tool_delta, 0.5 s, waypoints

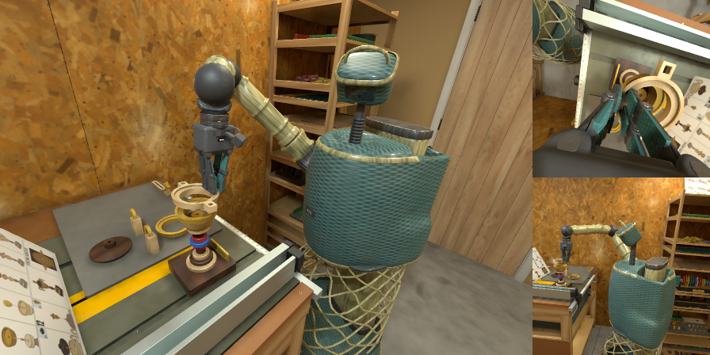R -121 266 538, -6 100 -4, -73 -7 -68, 11. Base. Camera 1401, 2 41 91, 100 -4 0

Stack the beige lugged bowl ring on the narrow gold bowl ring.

R500500505502501501489 B500500500
